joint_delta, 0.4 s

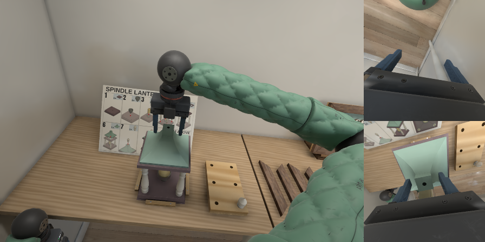R joints 94 62 -80 130 -81 99 -102, 577 -262 1138, 1 0 -100, -16 -99 0, 70. L joints -15 0 -12 130 -4 -115 10, 428 151 677, 0 0 -100, 0 100 0, 110. Torso joints 693. Camera 108 -199 1528, 79 -17 -59, -13 -98 12

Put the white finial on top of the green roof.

R537506514491543527494500 L500500500501500499500500
